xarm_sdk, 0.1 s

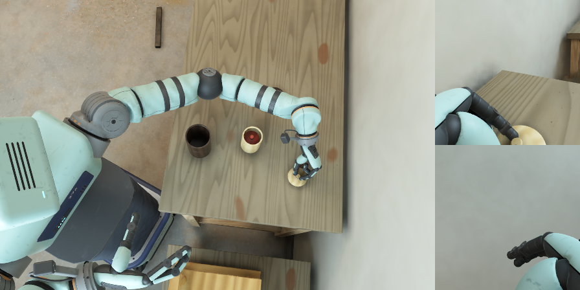R 409 62 1323, 6 100 -8, 100 -6 4, 81, tips 13 -10 103, 18 89 104, 3 90 105. L 614 396 882, -11 -52 -85, -98 20 0, 2, tips 13 -28 104, 13 -49 105, 6 -37 58. Camera 503 84 1893, -14 26 -95, 88 48 0
right.set_servo_cartesian([409.0, 61.7, 1322.6, 152.7, -85.0, 113.8])
right.set_gripper_position(850)
right.move_thumb(12.6, -10.3, 103.3)
right.move_index(17.8, 89.0, 104.3)
right.move_middle(3.4, 89.6, 105.3)
left.set_servo_cartesian([614.5, 396.1, 881.9, 179.7, -32.1, -101.3])
left.set_gripper_position(23)
left.move_thumb(13.2, -28.4, 104.2)
left.move_index(13.4, -49.4, 105.3)
left.move_middle(5.6, -36.8, 58.3)

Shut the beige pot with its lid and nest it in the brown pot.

right.set_servo_cartesian([409.0, 61.7, 1322.7, 152.9, -85.0, 113.6])
left.set_servo_cartesian([614.6, 396.6, 893.9, 179.8, -32.1, -101.3])
left.set_gripper_position(3)
left.move_thumb(13.3, -32.3, 103.2)
left.move_index(14.2, -45.3, 104.3)
left.move_middle(5.6, -36.8, 56.6)
